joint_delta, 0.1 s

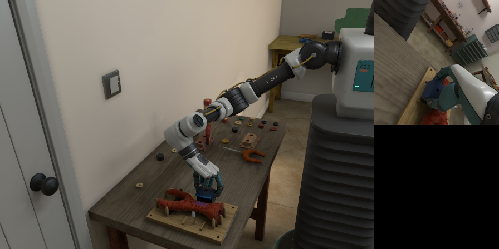R joints 17 54 80 91 -93 -93, 411 -465 75, 14 1 -99, 7 100 2, 47, tips 16 14 125, 24 76 126, 7 76 125, -10 43 56, -22 42 50. Torso joints 366. Base. Camera 1228 -198 755, -83 -34 -44, -36 93 -4

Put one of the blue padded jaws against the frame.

R501494494494500494485t504545485i498476494m499478493r500500500l500500500 B500500500
